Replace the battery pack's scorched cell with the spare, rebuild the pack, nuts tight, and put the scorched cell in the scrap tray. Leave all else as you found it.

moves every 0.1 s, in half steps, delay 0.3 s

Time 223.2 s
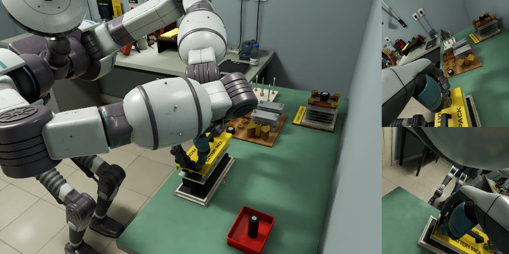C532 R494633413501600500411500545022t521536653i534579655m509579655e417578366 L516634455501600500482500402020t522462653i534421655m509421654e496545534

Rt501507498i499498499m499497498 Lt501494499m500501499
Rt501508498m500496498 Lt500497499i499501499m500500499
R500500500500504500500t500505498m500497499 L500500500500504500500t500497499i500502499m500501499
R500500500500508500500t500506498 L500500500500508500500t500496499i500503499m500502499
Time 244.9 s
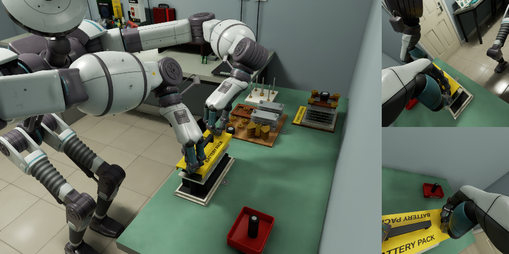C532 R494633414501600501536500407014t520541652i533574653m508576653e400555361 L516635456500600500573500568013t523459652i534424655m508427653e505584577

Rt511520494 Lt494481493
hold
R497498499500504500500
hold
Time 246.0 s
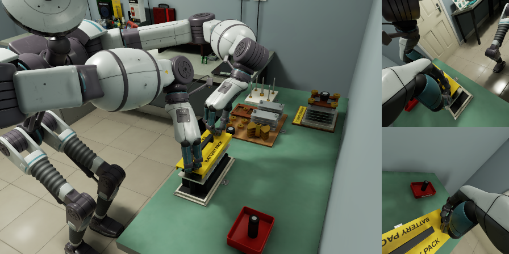C532 R494633414501600500514500401014t519541652i534574653m508577654e407554366 L516635456500600500574500567014t523459653i534423655m508427653e506584576

Rt501498500i500503500m500503500 Lt499502500i500497500m500496500
Rt501497500i499504500 Lt499504499i500496500m500495500
Rm500501500 Lm500495500
R500500500t500499500 Lt500502500
Rt501499500 Lm500496501
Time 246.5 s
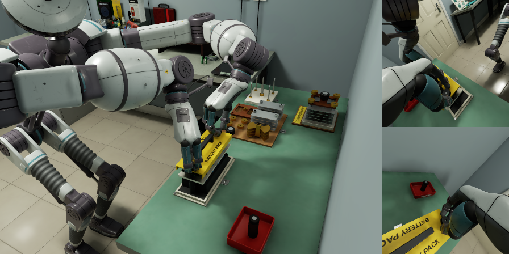C532 R494633414501600500513500401020t519538653i534577654m508580654e407554366 L516635456500600500574500567019t523462653i534421655m508424653e506584576

Rt501498500m500501500 Lt500499500m500496501
Rt502498500i501501501 L499498498
Ri501502501m501501500
R500496500 L499494498m501496501
R499480498i500501500 L497480499
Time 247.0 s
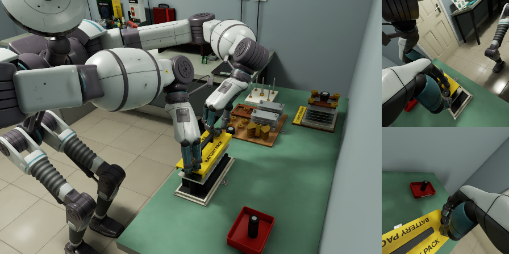C532 R494633414501600500513500401026t520535653i533580654m508582654e407554366 L516635456500600500574500567024t522464652i534417655m508421653e506584576

R497464499t500497500i500503500m500502500 L498464501t500502500i500498500m501494501
R490452493t500494500i500506500m500506500 L498452510t500507501i500495500m500492501
R483446490t500491500i500509500m500509500e472472495 L498446521t499510501i500492500m500491501e491474515
R470434483t500489500i500510500m500511500e458464488 L498434536t499512501i500490500m500491500e493468529
R462422478t500489500i500511500m500511500e447464484 L496422545t499512500i500489500m500491500e487466534
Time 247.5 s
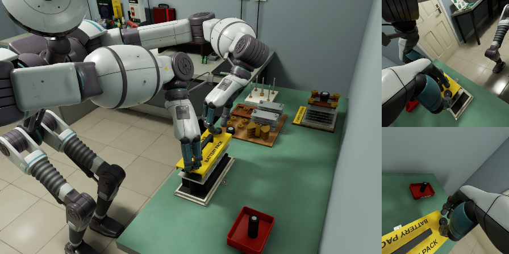C532 R493630414501600500513500401028t521534653i534582654m509582654e406553366 L516631456500600500574500567027t522464652i534417655m509417654e506583576

R457418473t500491500i500508500m500508500e443470481 L495418548t500510500i500491500m500492500e486468537
R461426476e448472486 L494426546e486472533
R471440480 L498442536e489478525
R480460485 L500462524
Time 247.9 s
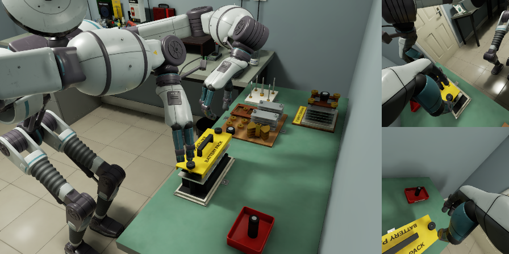C532 R488616410501600500513500401052t521522653i534594654m509594654e398547363 L516618462500600500574500567050t521477653i534406655m509406654e504577581

R490482493 L500480511
hold
R502500499
hold
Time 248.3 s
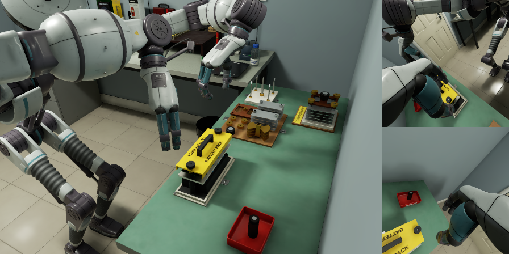C532 R481604406502600500513500401061t521517653i534599654m509599654e389542361 L515606470501600500574500567061t521483653i534401655m509401655e501573587

hold
hold
hold
hold
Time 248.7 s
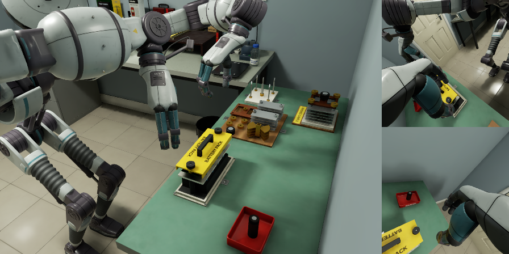C532 R481603406501600500513500401061t521517653i534599654m509599654e389542361 L515605470500600500574500567062t521483653i534401655m509401655e501572587

hold
hold
hold
hold
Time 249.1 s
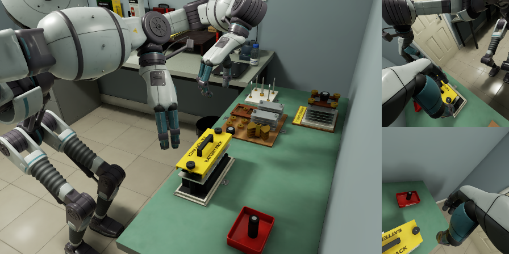C532 R481603406501600500513500401061t521517653i534599654m509599654e389542361 L515605470500600500574500567062t521483653i534401655m509401655e501572587

hold
hold
hold
hold
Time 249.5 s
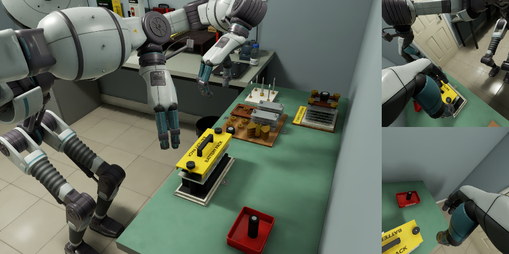C532 R481603406501600500513500401061t521517653i534599654m509599654e389542361 L515605470500600500574500567062t521483653i534401655m509401655e501572587

done
